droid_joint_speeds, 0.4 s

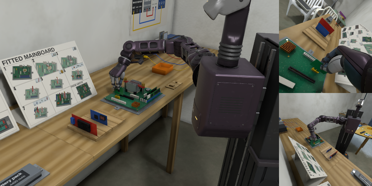R joints 62 87 -72 78 126 -65 -74, 412 -460 81, 2 -2 -100, 60 80 0, 0, tips 13 34 105, 21 43 106, 6 44 105, -9 35 47, -18 35 43. Torso joints 603. Base. Camera 317 779 651, -1 -90 -43, -100 -1 5

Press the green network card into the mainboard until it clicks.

[0.00, -0.01, 0.00, 0.00, -0.01, 0.00, 0.01, 1.00, 0.000, 0.000, 0.000, 0.000, 0.000, 0.000, 0.000, 0.000, 0.000, 0.000, 0.000, 0.000, 0.000, 0.000, 0.000, 0.000, 0.000, 0.000, 0.000]
